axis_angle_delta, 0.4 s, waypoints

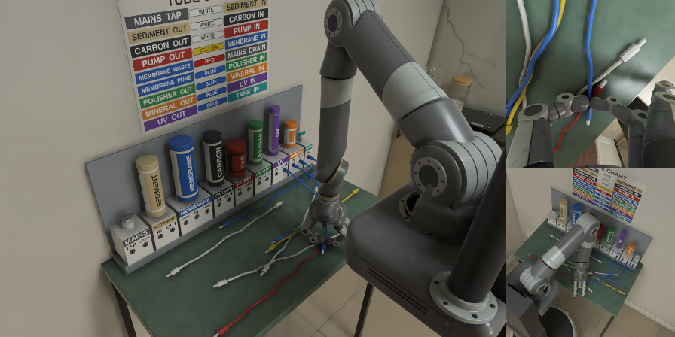R 378 -91 872, -4 -3 -100, -83 -55 5, 0, tips 0 -15 156, 30 115 165, 0 8 156, -30 118 162. Base. Camera -139 623 1715, 65 -53 -55, -63 -78 0

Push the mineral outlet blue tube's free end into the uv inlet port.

position: -0.2 0.2 0.1; rotation: -0.10 0.99 0.11 0.6; thumb: 0.0 1.6 -0.7; index: 0.0 -0.6 0.4; middle: 0.0 -2.0 -1.1; ring: 0.0 -1.3 0.9
base: 0.0 0.0 0.0
